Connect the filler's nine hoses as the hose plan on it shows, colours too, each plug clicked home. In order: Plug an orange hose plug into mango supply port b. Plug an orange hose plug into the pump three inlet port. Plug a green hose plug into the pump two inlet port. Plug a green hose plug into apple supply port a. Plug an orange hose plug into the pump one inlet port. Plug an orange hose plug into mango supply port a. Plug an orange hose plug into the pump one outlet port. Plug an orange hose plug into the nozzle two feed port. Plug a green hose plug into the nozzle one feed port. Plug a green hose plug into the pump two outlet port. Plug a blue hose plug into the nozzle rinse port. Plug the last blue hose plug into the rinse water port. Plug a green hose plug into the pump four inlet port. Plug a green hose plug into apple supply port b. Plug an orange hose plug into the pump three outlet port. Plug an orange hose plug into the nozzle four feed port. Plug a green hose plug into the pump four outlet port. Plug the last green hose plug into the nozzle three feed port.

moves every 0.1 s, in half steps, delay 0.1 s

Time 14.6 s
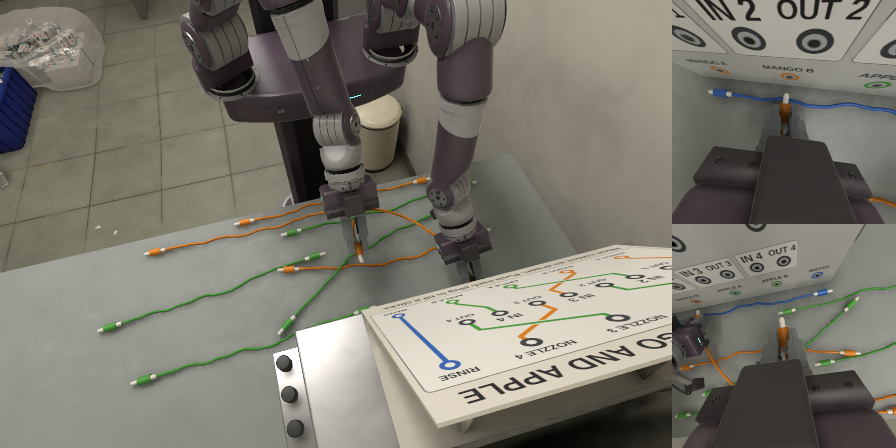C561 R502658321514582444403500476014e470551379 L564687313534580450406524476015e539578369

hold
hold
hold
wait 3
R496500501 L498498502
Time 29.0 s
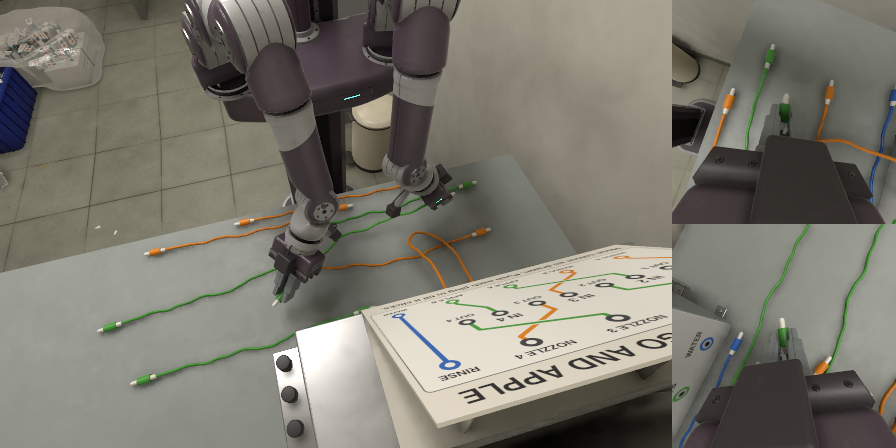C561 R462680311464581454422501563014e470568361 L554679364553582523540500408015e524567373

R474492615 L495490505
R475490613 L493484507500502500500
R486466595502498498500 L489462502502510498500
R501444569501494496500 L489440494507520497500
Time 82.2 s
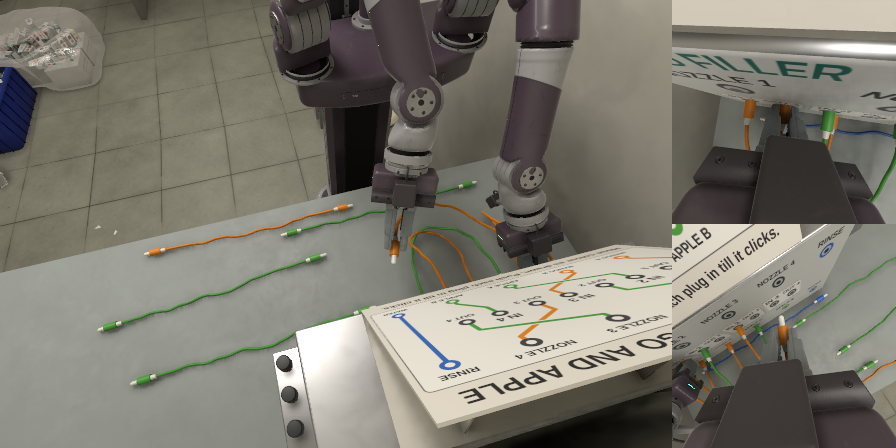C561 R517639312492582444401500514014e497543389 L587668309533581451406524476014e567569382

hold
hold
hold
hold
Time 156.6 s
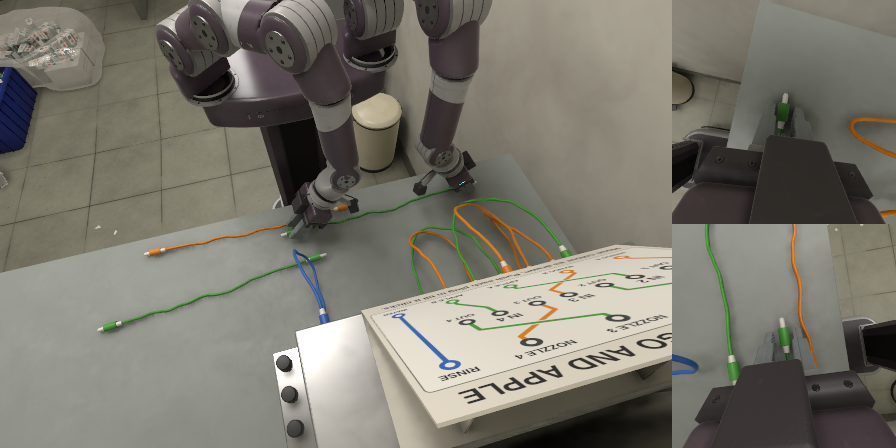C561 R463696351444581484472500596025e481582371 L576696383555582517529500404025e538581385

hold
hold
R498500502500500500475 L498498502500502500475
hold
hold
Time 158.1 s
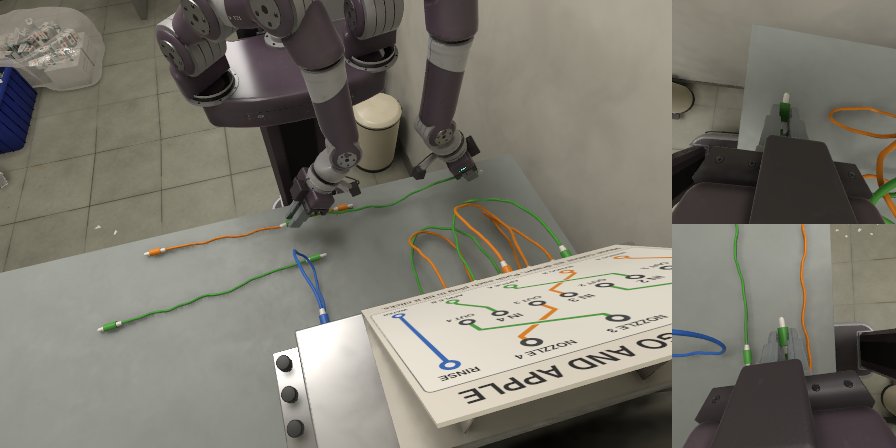C561 R465678350448582475457500590014e476566378 L574678381557582508515499401014e533564393

R515440482500460502500 L494440475502534500500
R517442481500460502500 L492444474502534500500
R517442483500460500500 L492444474500534500500
R515442484500460500500 L492444476500534498500
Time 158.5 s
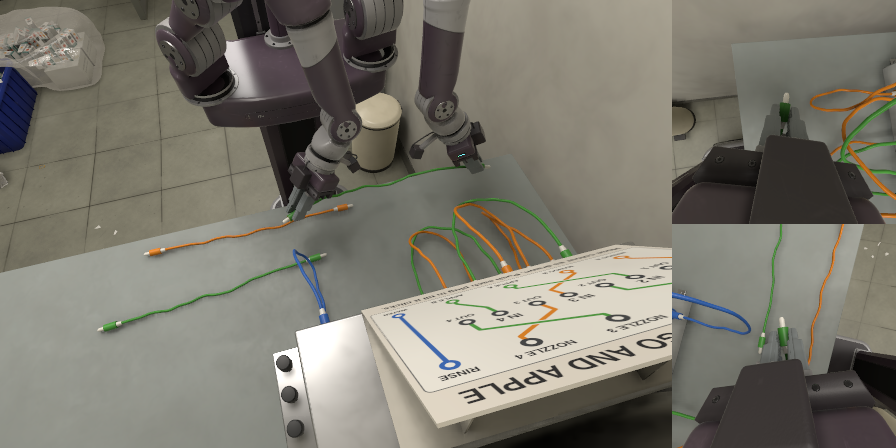C561 R469666346457582461433500574014e470556384 L573666375557582494490500401014e529554401

R515442484500460500500 L490444476500534500500
R517444481500460500500 L489444470500534500500
R527452472500462500500 L485448457500536500500
R539460460498462500500 L477456441500536500500
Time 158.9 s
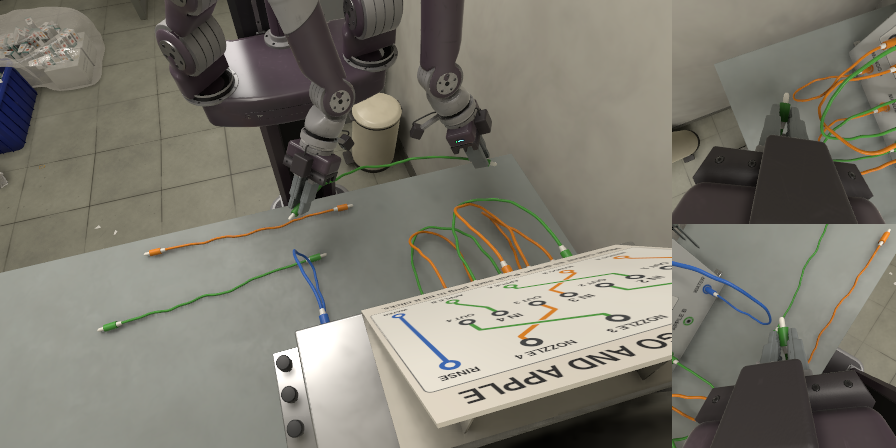C561 R474655341470582451414499552014e462548388 L570655369554582480465500406014e526546408

R554470446498462500500 L469466420500536500500
R566482434500462500500 L464472401498536500500
R571494427500464500500 L461478392498536502500
R575506428498464498500 L458482389500534502500
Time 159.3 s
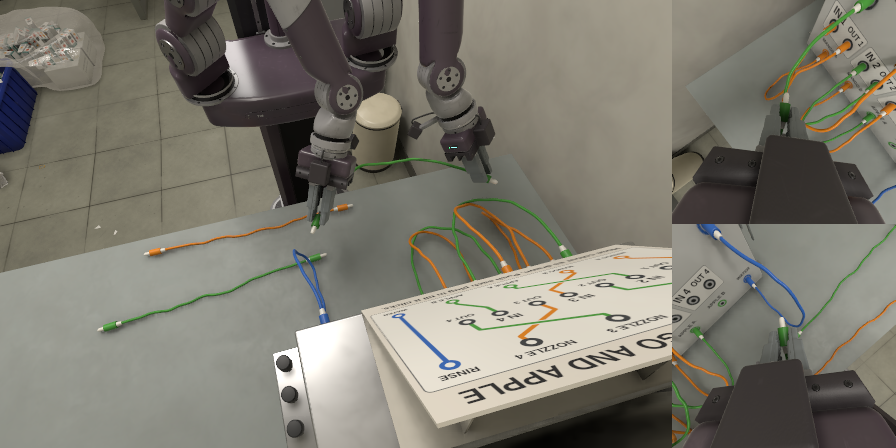C561 R487651329483582445404499527014e462549385 L563649350547582467442500418014e524544404

R572528431498464498500 L459478394500532500500
R566552436498462498500 L462472402498530500500
R553576448498462498500 L469464420498526502500
R543592461498462498500 L474462439498522502500
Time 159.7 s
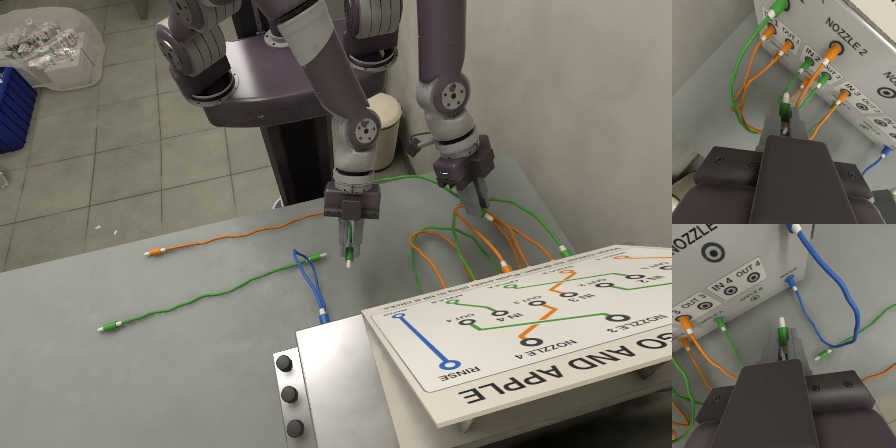C561 R501661315498582443400499501014e469559375 L556644330539582458426501432014e523544397

R534594467498466498500 L481468456498516500500
R526588468500472498500 L487476471498510500500
R518580463500478498500 L492484485
R515570458500482498500 L497492495500502500500
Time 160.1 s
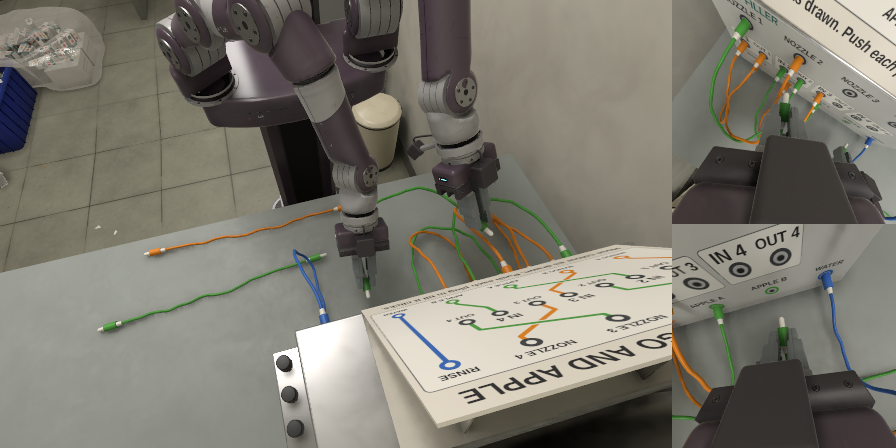C561 R507680307510582444402499481014e473575366 L553639323535582455421500439014e522543396

R511548459500488498500 L498498500
R510526463
R506510475498498498500
R502504488
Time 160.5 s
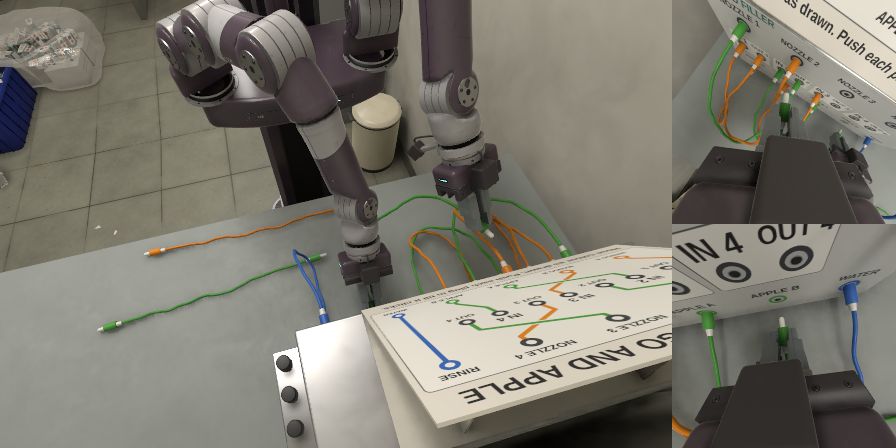C561 R510687299514582444403499475014e473583361 L554639322535582455421500439014e522543396

hold
hold
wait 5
R496498501
hold
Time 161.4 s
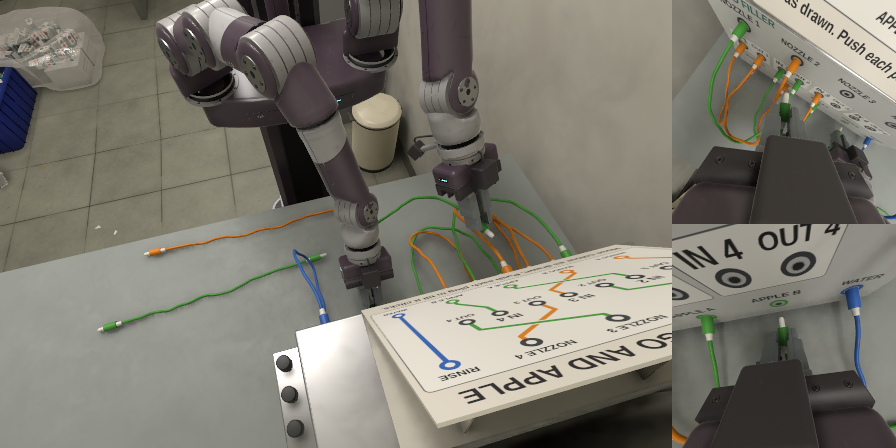C561 R510688299514582444403500475014e473584360 L554639322535582455421500439014e522543396

hold
hold
R502500490502498500500
R504500478
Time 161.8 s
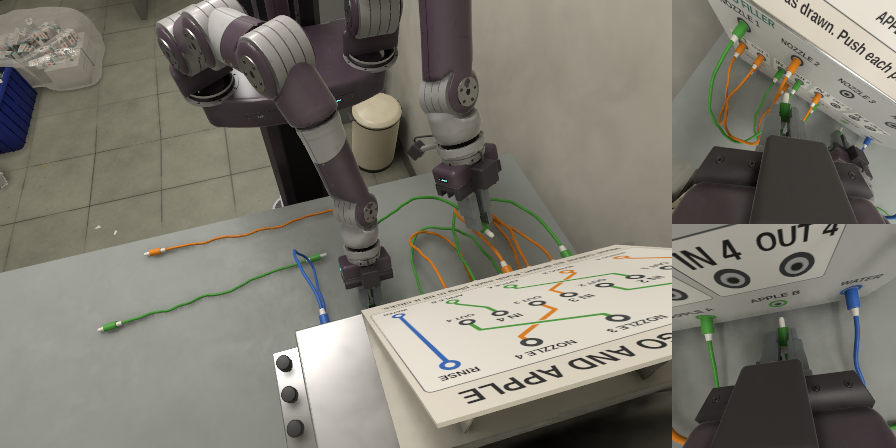C561 R510688298514582445403499475014e473584360 L554639322535582455421500439014e522543396

R504498474 L498498502
R504496478
R503496482
R503498482498500500500
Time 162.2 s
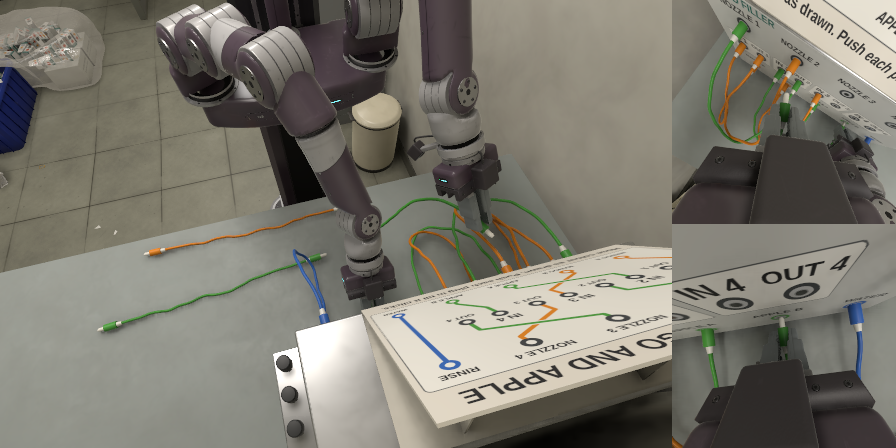C561 R511688293514583445403500474014e473586358 L554639322535582455421500439014e522543396

R501496480496500499500
R502496476
R504496474494500497500
R505494468
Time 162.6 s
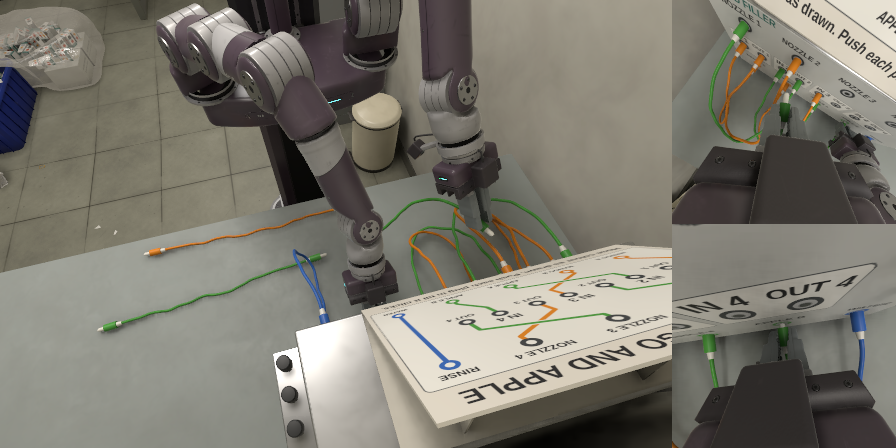C561 R512688291515582445404500473014e472588357 L553639323535582455421500439014e522543396

R505492470
R505492472496502499500
R503492480498502500500
R503490480500500500500
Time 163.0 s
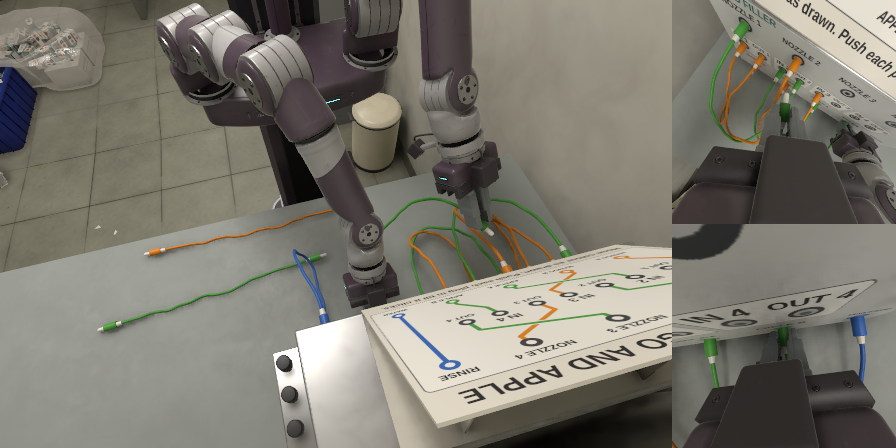C561 R512688290515583446404500474014e472588356 L554639323535582455421500439014e522543396

R500492486
R499494492
R498498498494502499500
R495498503
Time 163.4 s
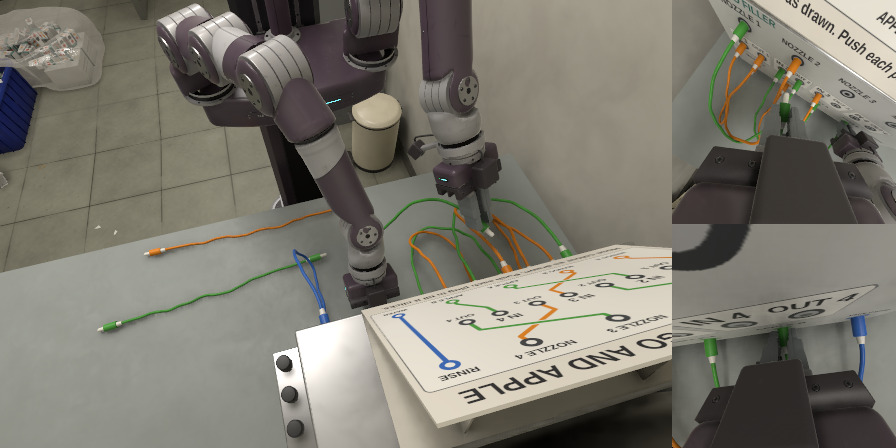C561 R512688290515583446404500474014e472588356 L554639322535582455421500439014e522543396

R495498503
hold
hold
R495498503500500500511
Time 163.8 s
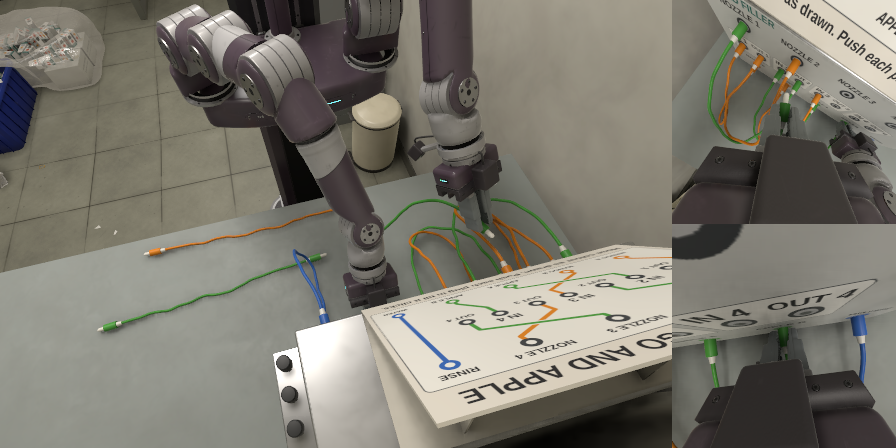C561 R512688290515582445403500474014e472588356 L554639322535582455421500439014e522543396

hold
hold
hold
hold
R497496504
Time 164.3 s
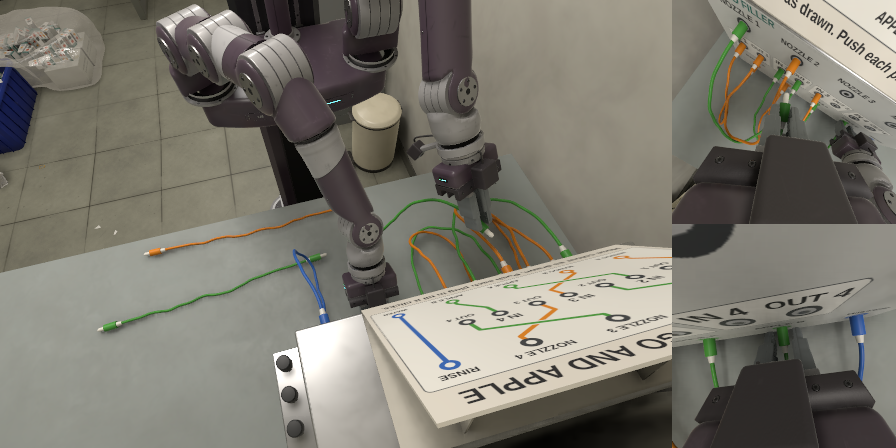C561 R512688290515583445403500474025e472588357 L553639322535582455421500439014e522543396

R497492508
R493474517498502500500
R489456531498504500500
R480434545500508500500
